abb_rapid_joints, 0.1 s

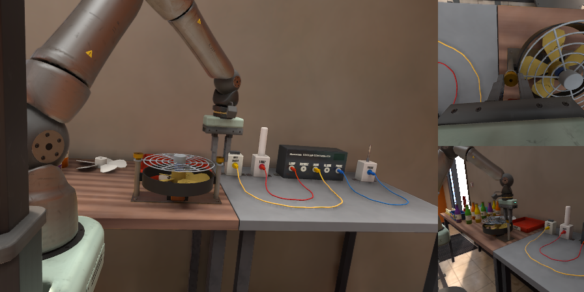R joints 38 28 -11 99 6 53 122, 405 -373 933, 0 0 -100, -13 99 0, 25. Torso joints 475. Base. Camera -460 -207 1130, 97 -18 -18, -17 -98 9
MoveAbsJ [37.6,28.5,-10.6,99.0,6.5,53.2,121.8], vmax, fine, tool0;
g_MoveTo 25.0;
Set_torso [475.2];
Set_base [0.0,0.0,0.0];

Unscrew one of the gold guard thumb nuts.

MoveAbsJ [42.3,28.2,-4.6,98.9,2.8,53.1,97.7], vmax, fine, tool0;
g_MoveTo 0.0;
Set_base [0.0,0.2,0.0];
